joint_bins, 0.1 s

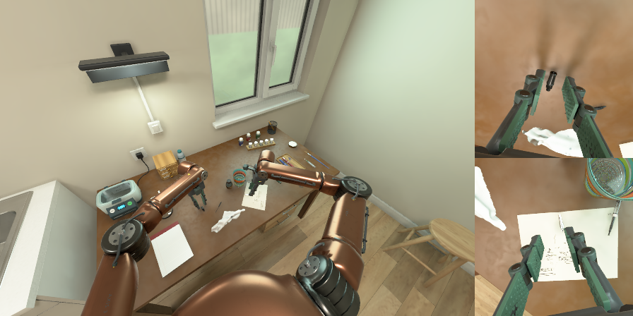R joints 34 80 -30 117 85 -78 -15, 549 -403 828, 12 17 -98, 82 -57 0, 35. L joints 93 7 -81 52 98 -84 -113, 647 -116 793, -15 -2 -99, 11 -99 0, 30. Torso joints 321. Camera 135 -44 1625, 61 -38 -70, -53 -85 0

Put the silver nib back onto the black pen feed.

128 128 128 128 128 128 128 65 130 134 125 140 132 134 162 56 128
